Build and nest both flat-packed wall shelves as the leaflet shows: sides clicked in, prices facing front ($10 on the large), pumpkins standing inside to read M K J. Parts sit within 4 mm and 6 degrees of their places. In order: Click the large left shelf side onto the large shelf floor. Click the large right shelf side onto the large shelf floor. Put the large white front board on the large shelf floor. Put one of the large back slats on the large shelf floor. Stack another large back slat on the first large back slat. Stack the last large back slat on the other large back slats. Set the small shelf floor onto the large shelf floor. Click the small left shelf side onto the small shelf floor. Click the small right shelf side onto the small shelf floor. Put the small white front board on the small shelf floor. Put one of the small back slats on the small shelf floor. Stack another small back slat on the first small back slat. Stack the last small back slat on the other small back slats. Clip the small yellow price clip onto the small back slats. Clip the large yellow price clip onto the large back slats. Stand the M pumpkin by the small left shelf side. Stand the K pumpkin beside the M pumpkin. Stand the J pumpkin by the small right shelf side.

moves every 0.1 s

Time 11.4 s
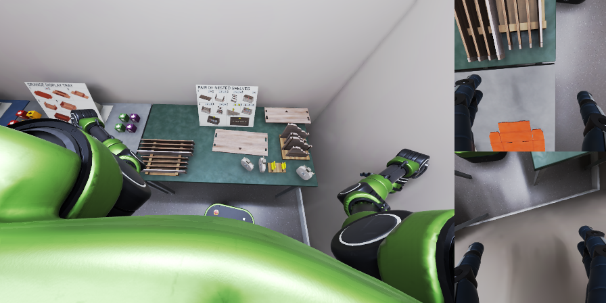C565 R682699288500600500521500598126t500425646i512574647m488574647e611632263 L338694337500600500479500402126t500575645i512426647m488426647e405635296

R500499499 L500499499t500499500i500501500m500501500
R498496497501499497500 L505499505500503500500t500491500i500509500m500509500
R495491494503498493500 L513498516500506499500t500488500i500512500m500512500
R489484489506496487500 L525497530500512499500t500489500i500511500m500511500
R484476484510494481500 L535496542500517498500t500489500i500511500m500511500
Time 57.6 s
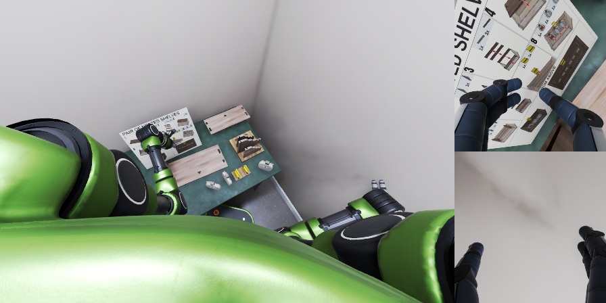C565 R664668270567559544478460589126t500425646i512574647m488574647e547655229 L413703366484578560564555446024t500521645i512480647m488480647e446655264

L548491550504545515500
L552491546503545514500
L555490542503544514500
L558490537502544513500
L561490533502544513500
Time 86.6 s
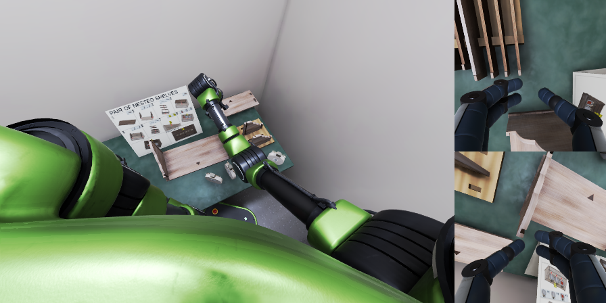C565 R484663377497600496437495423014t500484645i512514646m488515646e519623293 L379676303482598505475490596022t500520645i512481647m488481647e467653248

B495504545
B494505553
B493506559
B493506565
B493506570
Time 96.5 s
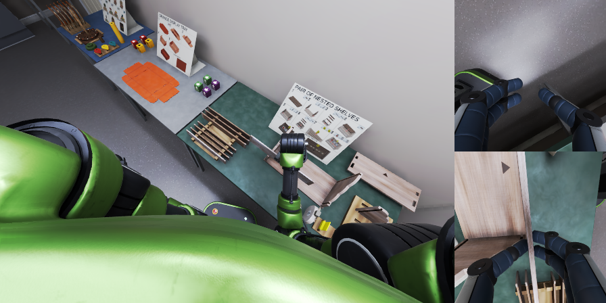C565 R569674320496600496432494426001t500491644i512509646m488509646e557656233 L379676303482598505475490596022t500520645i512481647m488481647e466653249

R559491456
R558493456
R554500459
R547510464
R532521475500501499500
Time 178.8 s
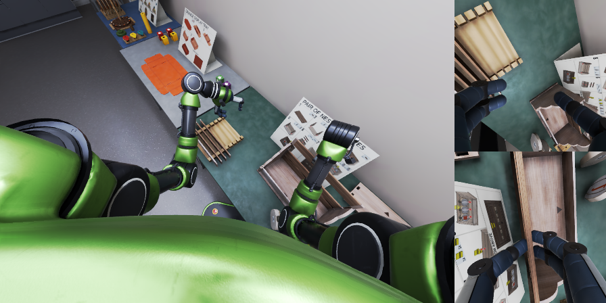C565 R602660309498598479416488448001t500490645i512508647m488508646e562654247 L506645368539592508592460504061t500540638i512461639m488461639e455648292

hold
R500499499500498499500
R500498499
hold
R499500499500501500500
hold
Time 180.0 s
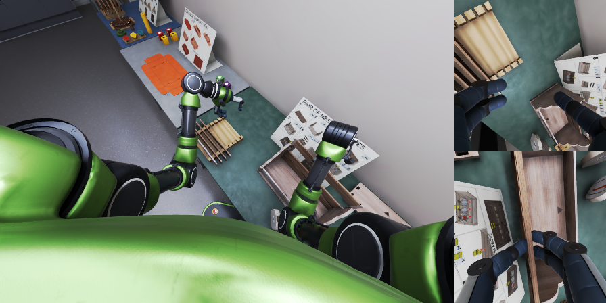C565 R602661309499598479416488447001t500490645i512508647m488508646e562654246 L506645368539592508592460504061t500540638i512461639m488461639e455648292

R499508499
R499506499
hold
hold
hold
hold
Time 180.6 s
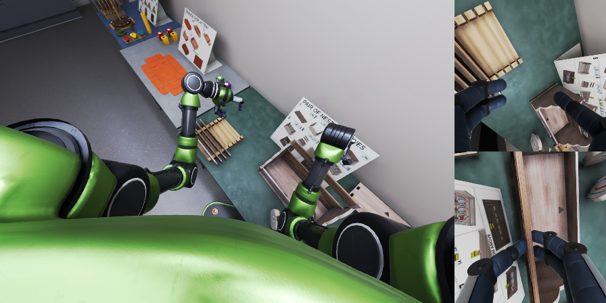C565 R602663309499598479416488447001t500490645i512508647m488508646e561655245 L506645368539592508592460504061t500540638i512461639m488461639e455648292

R500510499t500521489i500478488
R500520499
R500526499
R500525499
R500521499
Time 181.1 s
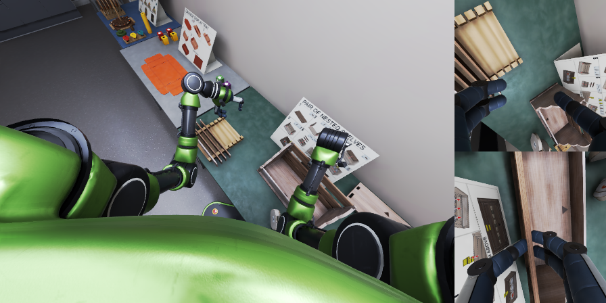C565 R602671309499598479416488447001t500490645i512508647m488508646e560655241 L506645368539592508592460504061t500540638i512461639m488461639e455648292

R499516499
R499510499
hold
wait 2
Rt500516493i500483492m500485493
Rt500506498i500494498m500495498
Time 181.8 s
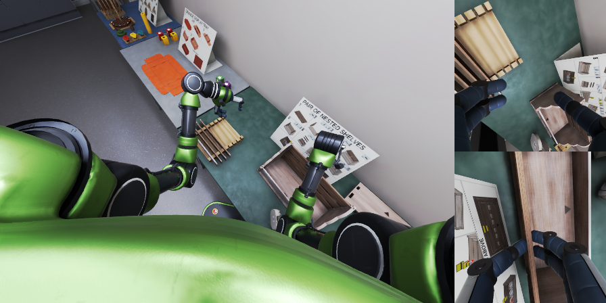C565 R602674309499598479416488447001t500490645i512508647m488508646e559655239 L506645368539592508592460504061t500540638i512461639m488461639e455648292

Rt500499500i500501500m500501500
Rt500498500i500502500m500502500
Rt500497500i500503500m500503500
Rt500496500i500504500m500504500
hold
Rt500499500i500504499
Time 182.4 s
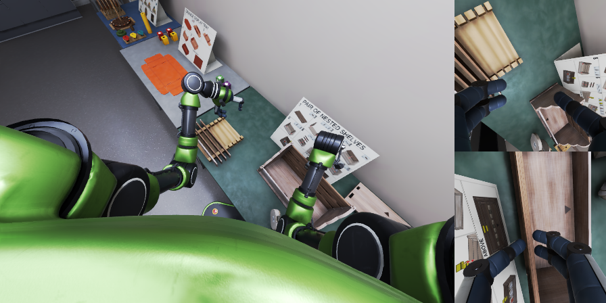C565 R602674309499598479416488447011t500485645i512513647m488513646e559655239 L506645368539592508592460504061t500540638i512461639m488461639e455648292

Rm500502500
hold
Rt500499500
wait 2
Lt500502501i500498501m500498501
Lt500510505i500490505m500490505
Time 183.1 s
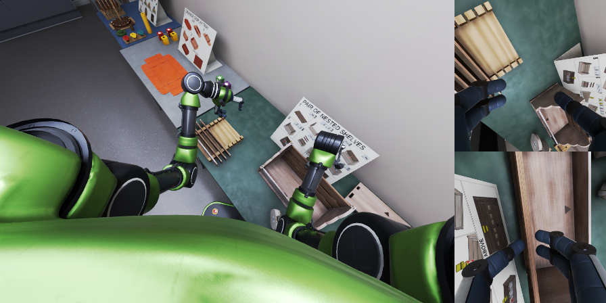C565 R602674309499598479416488447014t500484645i512515646m488515646e559655239 L506645368539592508592460504064t500541639i512460640m488460640e455648292

Lt500523508i500479508m500479508
Lt500529506i500472506m500473506
Lt500524502i500476502m500476502
hold
hold
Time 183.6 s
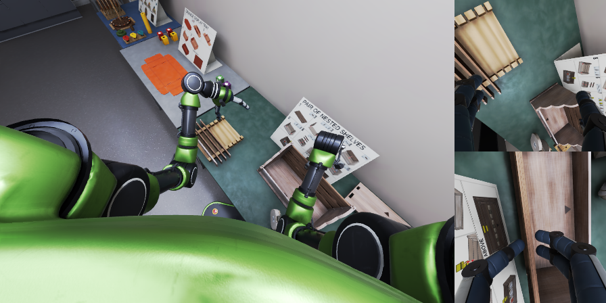C565 R602674309499598479416488447014t500484645i512515646m488515646e559655239 L506645368539592508592460504126t500575646i512426646m488426647e455648292

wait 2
R500492499 L500491499
R500483499t500496500i500504500m500505500 L500482499
R500472499t500487500i500513500m500513500 L500471499
R500465499t500480500i500521500m500521500 L500465499t500497500i500503500m500503500
R500465499t500475500i500525500m500525500 L500465499t500496501i500503501m500503501
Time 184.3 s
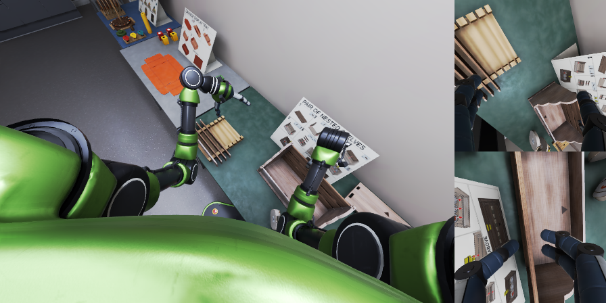C565 R602667309499598479416488447037t500472646i512526647m488526647e560655242 L506638368539592508592460504126t500574646i512427647m488427647e456647296

R500469499t500473500i500527500m500527500 L499470499t500498500i500502500m500502500
R500479499t500473500i500527500m500528500 L499480498t500498501i500502501m500502501
Rt500474500i500527500m500527500 Lt500501500i500499500m500499500
Rt500481499i500519499m500519499 Lt500498501i500502501m500502501
Rt500489499i500511499m500511499 L500498499t500495501i500504501m500504501
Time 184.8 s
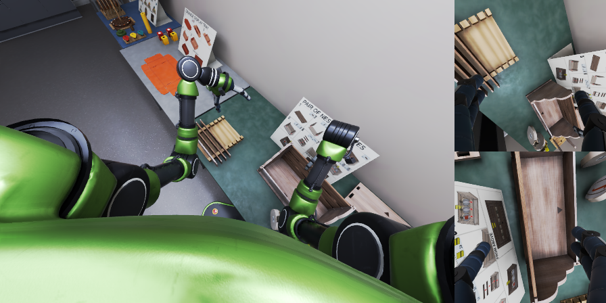C565 R602659309499598479416488447118t500432646i512567647m488567647e562654247 L506630368539592508592460504126t500572647i512429647m488429647e456644300

Lm500504501
hold
Lt500505498i500497498m500497498 B500500498
B501500492
Li500497499 B503499482
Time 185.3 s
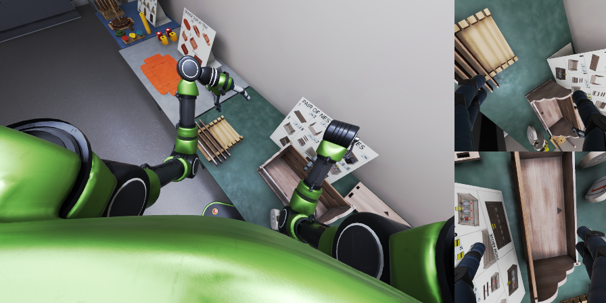C565 R602659309499598479416488447126t500428645i512571647m488571647e562654247 L506630368539592508592460504123t500571646i512431647m488431647e457644301

B505498472
Li500499500m500499500 B506498463
B507497455
B509496447
B510496440
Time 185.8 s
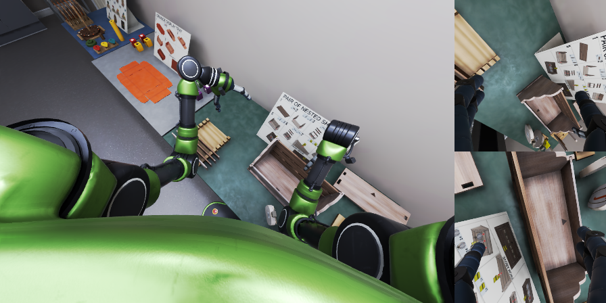C565 R603659309499598479416488447126t500428645i512571647m488571647e562654247 L506630368539592508592460504126t500572646i512429647m488429646e457644301

B511496433
B511496428
B512495424
B513495420
B513494418
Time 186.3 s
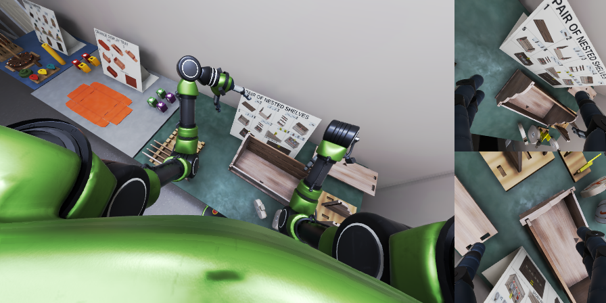C565 R603659309499598479416488447126t500428645i512571647m488571647e562654247 L506630368539592508592460504126t500572646i512429647m488429646e457644301

B513494417
B513494417
B513495418
B513495421
B512495425
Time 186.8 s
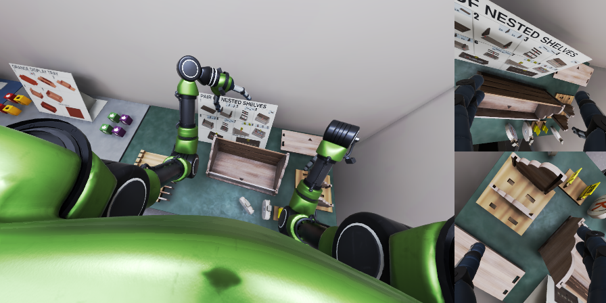C565 R602659308499598479416488447126t500428645i512571647m488571647e562654247 L506630368539592508592460504126t500572646i512429647m488429646e456644300

B511496429
B510496435
B510496441
B509497449
B507498457
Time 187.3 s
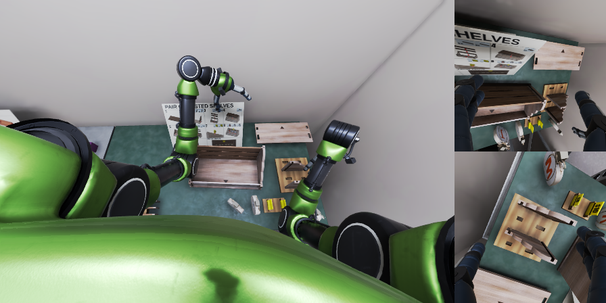C565 R602659308499598479416488447126t500428645i512571647m488571647e562654247 L506630368539592508592460504126t500572646i512429647m488429646e456644301

B505498465
B504498474
B503499484
hold
hold
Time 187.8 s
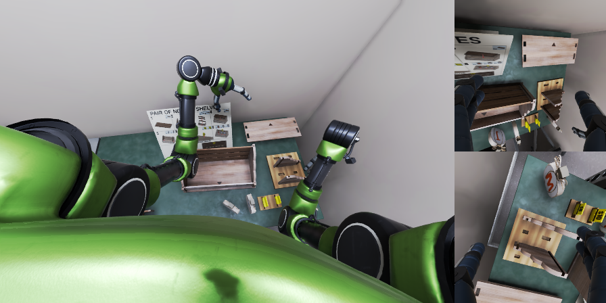C565 R602659308499598479416488447126t500428645i512571647m488571647e562654247 L506630368539592508592461504126t500572646i512429647m488429646e456644301

hold
hold
hold
hold
R500502503503504503500 L508507504502499502500
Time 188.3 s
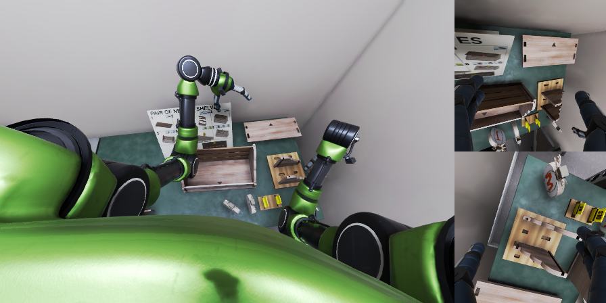C565 R602659309499598479416488447126t500428645i512571647m488571647e562654247 L506630368539592508592460504126t500572646i512429647m488429646e457644301

R500504507506508506500 L518515509505498504500
R500508514509514511500 L530526515507497507500
R500511519512518515500 L539533519510496510500
R500514523515523519500 L544538522511496511500
R500515526516527521500 L547541523512496512500
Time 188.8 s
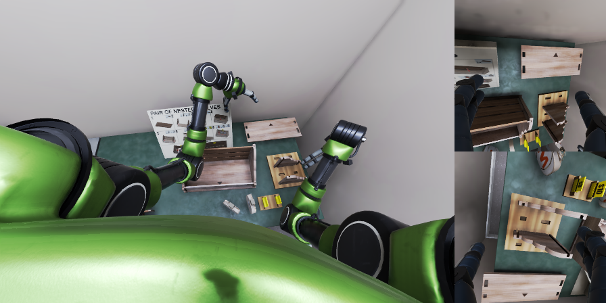C565 R602663315481598493410480462126t500428645i512571647m488571647e564654248 L517640375530594517595469505126t500572646i512429647m488429646e462645298

R500516527515530523500 L548542524513495512500
R500516527514531524500 L548543524513495512500
R499516527512532524500 L547544524513495511500
R499516528511533525500 L545545524513496511500
R498516528509534525500 L542548522512496510500
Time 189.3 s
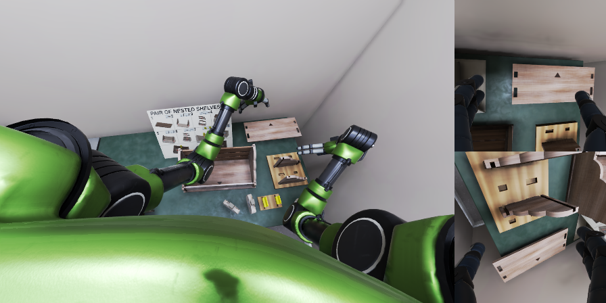C565 R601669327454586525411454496126t500428645i512571647m488571647e567653249 L536658385513593534599484507126t500572646i512429647m488429646e472643297

R498517529507535526500 L538552520511496509500
R498517528504537526500 L531557516509497508500
R497518529502538527500 L523561512507498506500
R497518529500539527500 L514564507
R496518529499539527500 L507564503503499501500
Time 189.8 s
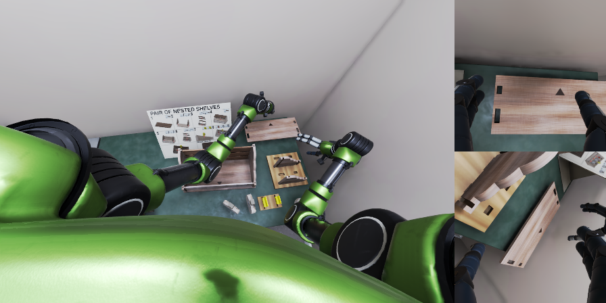C565 R600676340447564555441425531126t500428645i512571647m488571647e568653249 L548680392501590544599494509126t500572646i512429647m488429646e478641297

R496517530496540527500 L501558501
R495517530494540528500 L499547499
R495517530491541529500 L498530499
R495517530489541529500
R496516530487541529500
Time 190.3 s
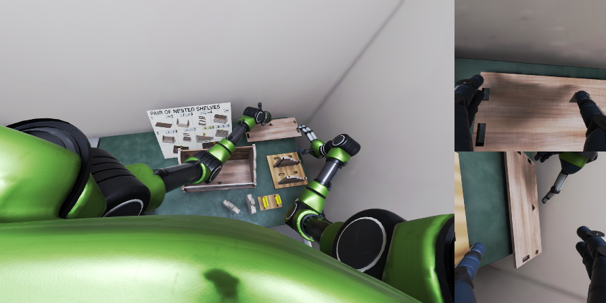C565 R599683353463552577499417556126t500428645i512571647m488571647e569653251 L549698393500589545599495510126t500572646i512429647m488429646e479641297

R495516531485540528500
R495515531483540528500
R495516531481539528500
R496515531479538529500
R496515530478536529500
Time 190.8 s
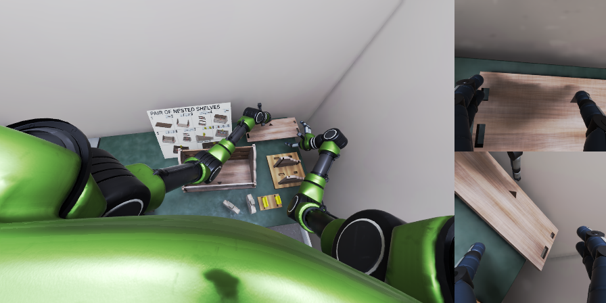C565 R598690366484561578560443556126t500428645i512571647m488571647e572651258 L549698393501589545599494510126t500572646i512429647m488429646e479641297

R496514530477535528500
R496513529476533527500
R496512528475531526500
R497511526477528524500
R497508521480523520500
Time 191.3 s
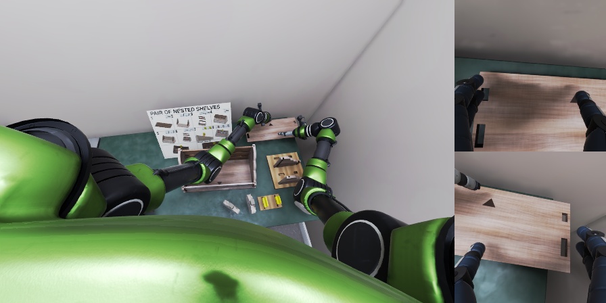C565 R597696378490579560594488531126t500428645i512571647m488571647e578643273 L549698392501589545599494510126t500572646i512429647m488429646e479641297

R498506515485518516500
R498503509490511510500
hold
R499499501
hold
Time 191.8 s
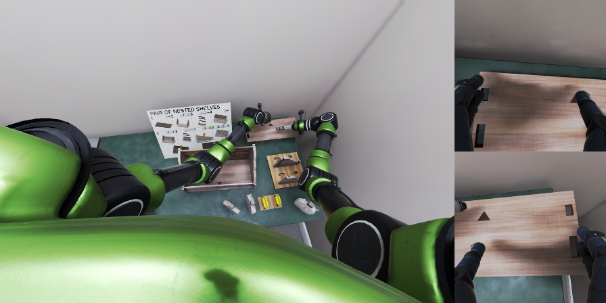C565 R596699382487586550599506516126t500428645i512571647m488571647e581638280 L549698392501589545599494510126t500572646i512429647m488429646e479641296

hold
hold
R498507499501500499500 L500508499
R497514498 L500516498
R497518498 L500519498
R497515498 L500516498
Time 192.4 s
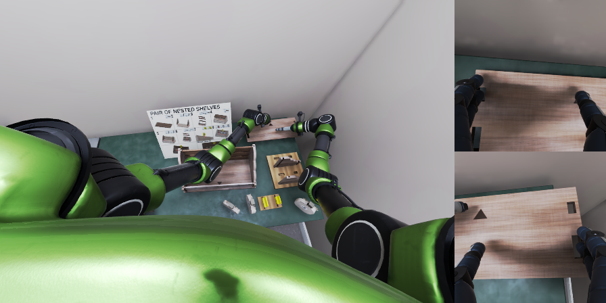C565 R596702381487585550599505516126t500428645i512571647m488571647e581638281 L549702392501589545599494510126t500572646i512429647m488429646e479640297

R498512499 L500512499
R498510499 L499510498
R501508499 L497509498m500503501
R503508499 L494509498
R504507499 Lm500503501
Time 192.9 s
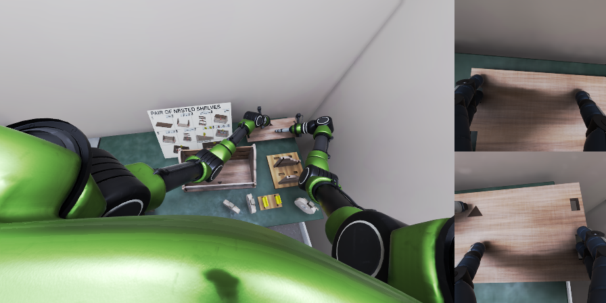C565 R597705383489585551599503516126t500428645i512571647m488570647e582638282 L549705393500589546599495510126t500572646i512429647m488428646e481640299

hold
Lm500501501
Rm500504499 Lm500500501
Rm500505499
Rm500506498
Rm500507498 Lm500499500
Rm500507498
R500500499m500508497 L497502499
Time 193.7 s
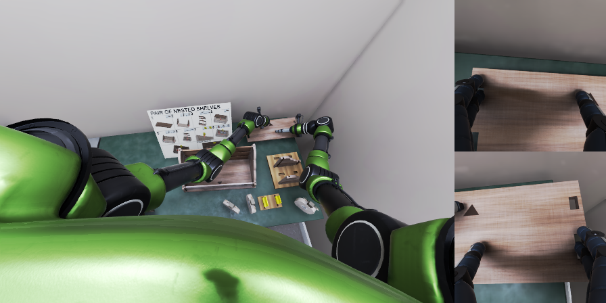C565 R597706382489585551599503516125t500428645i512571647m488568648e582637283 L549706393499589545599496510126t500572646i512429646m488430647e480640298

R500496499 L497498499i500501500
R500489499m500509497 L497491499
R500480499 L498482499m500497499
R500477499m500509497 L498479499
L498483498i500499500m500494498
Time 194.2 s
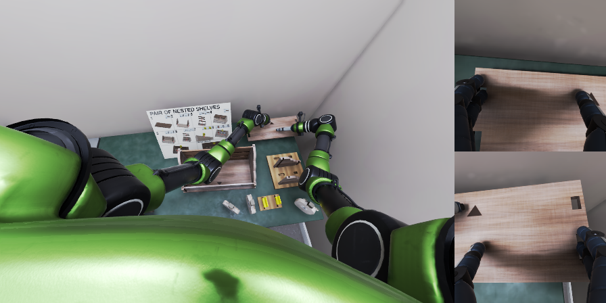C565 R597701381487585550599505516126t500428645i512571647m488570647e581638280 L548701392501589545599494510124t500572646i512430647m488434648e478641296

R500490498 Lm500493497
Rm500508497 Lm500492497
R500498499 Lm500491497
Lm500490496
Lm500489496
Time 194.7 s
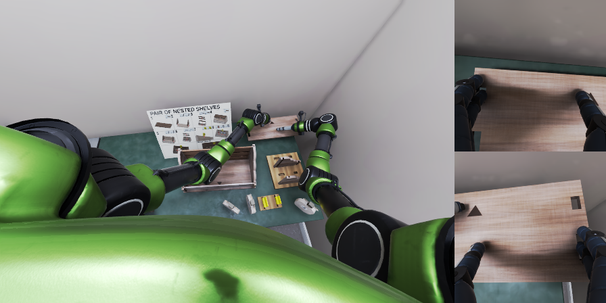C565 R597700381487585550599506516126t500428645i512571647m488570647e581638280 L548700392501589545599494510125t500572646i512429646m488433648e478641296

Lm500489496
Rm500509496 Lm500489496
Lm500489496
Rm500510496 Lm500488495
R499496498500501499500m500511496 L497497499500501501500
R495487491500504499500 L494488496500504501500m500488495
R490476482500507499500 L490477493500507501500
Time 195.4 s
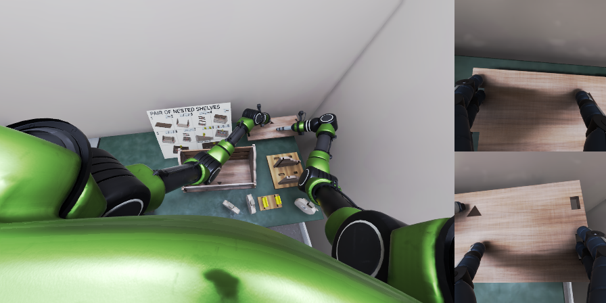C565 R596699381487586550599506515125t500428645i512571647m488569647e580639279 L548699391501589545599494509125t500572646i512428646m488431647e477642295

R484465472501511499500m500512495 L485465490500510501500m500487495
R479456466501513499500 L482456488500513500500i500501500
R475451463500514499500m500513495 L480451488500514501500
R474449462500515500500 L480450487500515501500m500486495
R473449462500516500500m500514494 L481450488500516501500
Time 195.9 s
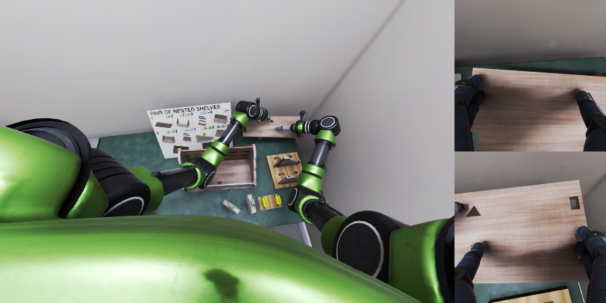C565 R589683369496585552600505499125t500428645i512571647m488569647e571649263 L543683387509589545600494493126t500572646i512429646m488430647e472645292

R473449462500516500500m500514494 L482450488500516501500m500486494
R473448462500516499500m500515494 L483449488500516501500
R475450462500515499500 L485450487500516501500
R478455465500514500500m500515493 L487455487500514501500
R483464471500511500500m500515493 L490464489500511501500m500485493
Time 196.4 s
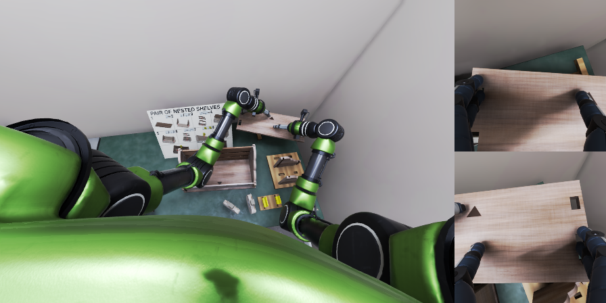C565 R579663355507585552597505478125t500428645i512571647m488569647e563654249 L538664382518589542596493472125t500572646i512429646m488431647e470645293

R489477481m500516493 L493477493500507501500
hold
Rm500516493 Lm500484493
Rm500516493
Rm500517493
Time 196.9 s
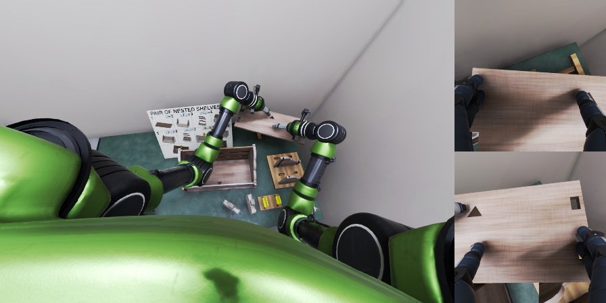C565 R576658350509585551596506473126t500428645i512571647m488570647e561654247 L537658380521589540594494467125t500572646i512429646m488430647e470645294

hold
Li500500501m500483493
B499501499
Lm500483493 B497502498
Rm500518492 B495502498
B495503498
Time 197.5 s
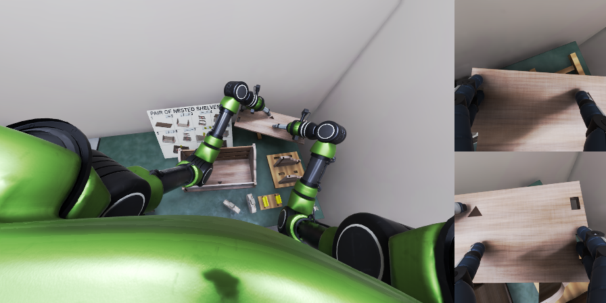C565 R576658350509585551596506473126t500428645i512571647m488570647e561654246 L537658380521589540594493467126t500572646i512428647m488430647e470645294

Lm500483492 B494504497
Li500501500 B493504497
B492504497
Rm500518491 Lm500482492 B491505496
Rm500519491 Li500501500 B491505495
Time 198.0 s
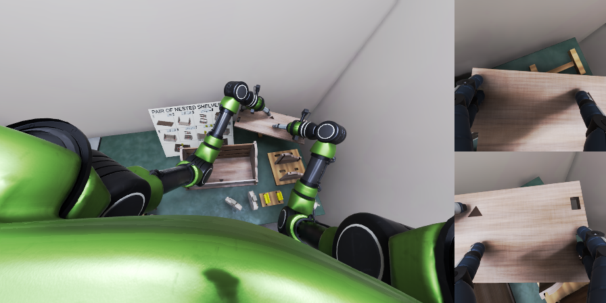C565 R576658350509585551596506473126t500428645i512571647m488570647e561654246 L537658380521589540594493467126t500572646i512429647m488430647e470645294

B491505495
Li500501500 B491505496
B491506496
Lm500482492 B491505496
B492505496
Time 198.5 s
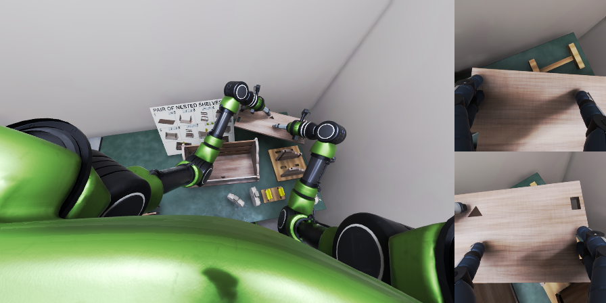C565 R576658350509585551596506473126t500428645i512571647m488570647e561654247 L537658380521589540594493467126t500572646i512429647m488430647e470645294

Rm500520491 B493504497
Lm500481491 B494504497
B495503498
B496502498
B497501498
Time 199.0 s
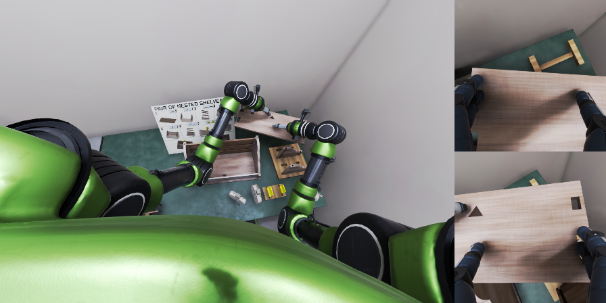C565 R576658351509585551596506473126t500428645i512571647m488571647e562654247 L537658380521589540594493467126t500572646i512429647m488430647e470645295

hold
B499501500
hold
B497501499
B496502498
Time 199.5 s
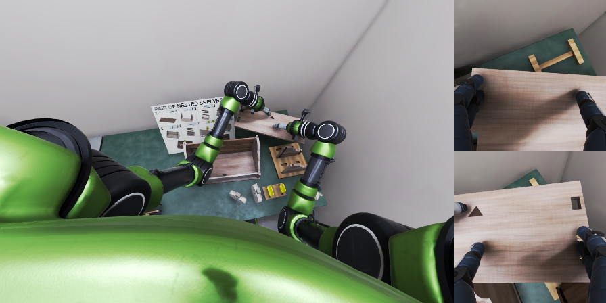C565 R576658350509585551596506473126t500428645i512571647m488571647e561654246 L537658380521589540594493467126t500572646i512429647m488430647e470645294

Lm500480490 B495503497
Rm500520490 B494504497
B493504497
B492505497
B492505496
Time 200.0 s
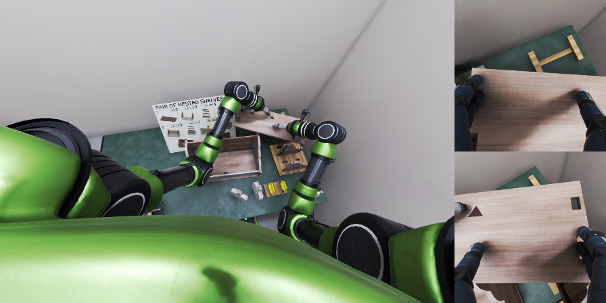C565 R576658350509585551596506473126t500428645i512571647m488571647e561654247 L537658380521589540594493467126t500572646i512429646m488430647e470645294

B491505496
Lm500480490 B491505496
Lm500479490 B491505496
Rm500521490 B491505495
B491505496
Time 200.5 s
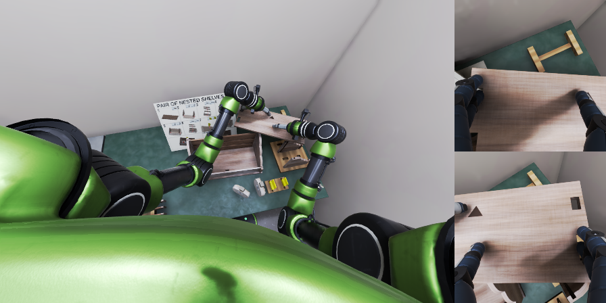C565 R576658350509585551596506473126t500428645i512571647m488570647e561654247 L537658380521589540594493467126t500572646i512429646m488429646e470645294

B492505496
Li500502501 B493504497
B494503497
B495503498
B496502498
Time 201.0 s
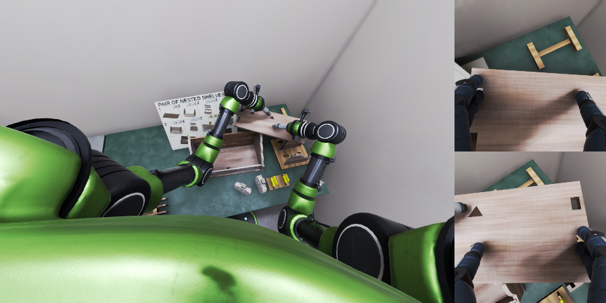C565 R576658351509585551596506473126t500428645i512571647m488571647e561654247 L537658380521589540594493467126t500572646i512428647m488429646e470645295

B497502499
hold
Lm500479491
Rm500522490 B499500499
B497501498
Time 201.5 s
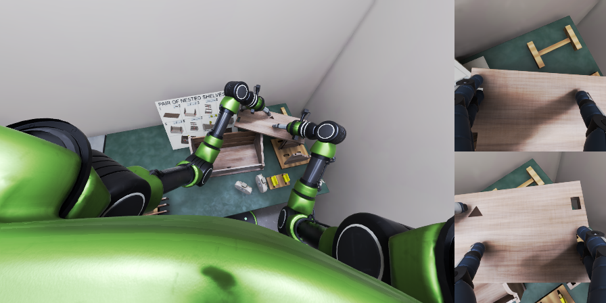C565 R576658350509585551596506473126t500428645i512571647m488571647e561654247 L537658380521589540594493467126t500572646i512429647m488429647e470645294

B496502498
Lm500479489 B495503498
Rm500521489 Lm500478488 B494504497
B492505496
Lm500479489 B492505496
